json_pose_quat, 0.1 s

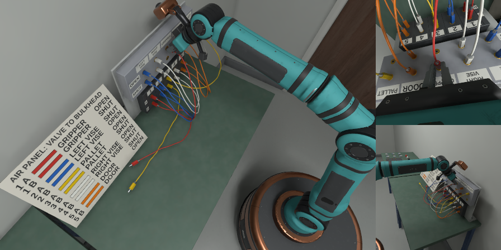R 899 7 270, 63 7 -77, -11 99 0, 14. Camera 429 518 897, 29 -39 -87, -78 -62 2
{"arm": {"position": [0.899, 0.007, 0.270], "rotation": [0.336, -0.052, 0.940, 0.017], "gripper": 0.014}}

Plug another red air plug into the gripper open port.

{"arm": {"position": [0.910, 0.009, 0.270], "rotation": [0.342, -0.053, 0.938, 0.018], "gripper": 0.000}}
